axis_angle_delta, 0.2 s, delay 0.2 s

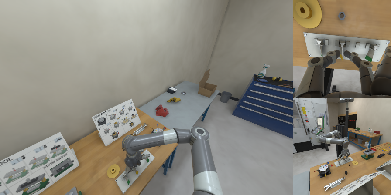R 340 329 57, 0 0 -100, 86 -51 0, 9, tips 0 -17 176, 30 125 157, 0 15 178, -30 125 157. Base. Camera 28 175 869, 82 17 -54, 20 -98 0

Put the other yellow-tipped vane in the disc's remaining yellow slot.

position: 0.1 0.0 -1.8; rotation: -0.87 -0.43 0.22 0.1; gripper: 0.9; thumb: 0.0 0.0 0.0; index: 0.0 0.0 0.0; middle: 0.0 0.0 0.0; ring: 0.0 0.0 0.0
base: 0.0 0.0 0.0
